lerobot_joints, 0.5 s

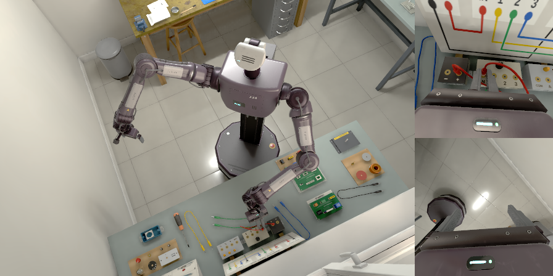R joints -32 129 -19 87 -33 35 111, 403 -592 211, 0 0 -100, 0 -100 0, 110. L joints 55 29 -80 70 -45 -69 147, 629 246 69, 52 50 -70, 69 -72 0, 11. Torso joints 783. Base. Camera 831 162 1729, -34 -21 -92, -33 94 -9
{"right_j1.pos": -32.4, "right_j2.pos": 128.9, "right_j3.pos": -19.3, "right_j4.pos": 86.5, "right_j5.pos": -32.6, "right_j6.pos": 35.1, "right_j7.pos": 111.2, "right_grip.pos": 100, "left_j1.pos": 54.7, "left_j2.pos": 29.1, "left_j3.pos": -79.7, "left_j4.pos": 69.8, "left_j5.pos": -44.7, "left_j6.pos": -68.6, "left_j7.pos": 146.9, "left_grip.pos": 10, "t1.pos": 783.1, "forward.pos": 0.0, "left.pos": 0.0, "turn_left.pos": 0.0}

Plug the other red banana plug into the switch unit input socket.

{"right_j1.pos": -32.6, "right_j2.pos": 129.0, "right_j3.pos": -19.1, "right_j4.pos": 86.4, "right_j5.pos": -32.7, "right_j6.pos": 35.2, "right_j7.pos": 111.3, "right_grip.pos": 100, "left_j1.pos": 54.7, "left_j2.pos": 28.0, "left_j3.pos": -82.4, "left_j4.pos": 67.8, "left_j5.pos": -41.6, "left_j6.pos": -67.8, "left_j7.pos": 146.2, "left_grip.pos": 0, "t1.pos": 782.8, "forward.pos": 0.0, "left.pos": 0.0, "turn_left.pos": 0.0}
